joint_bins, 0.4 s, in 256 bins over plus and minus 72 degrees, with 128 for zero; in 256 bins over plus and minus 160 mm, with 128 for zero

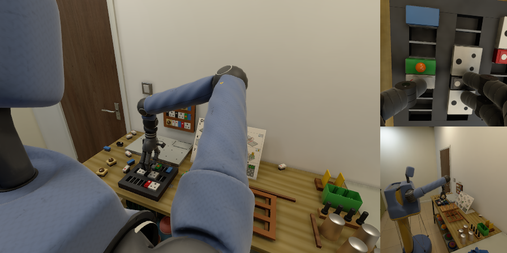R joints 108 -5 -114 92 -63 22 5, 655 244 73, -10 0 -100, -99 -3 10, 49, tips 0 -36 176, 15 36 178, -15 36 178. Torso joints 691. Base. Camera -19 -268 738, 82 34 -45, 39 -92 2

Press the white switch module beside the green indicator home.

127 128 127 127 128 128 127 88 128 127 129 128 128 128 128 128 128 128 128 128 128
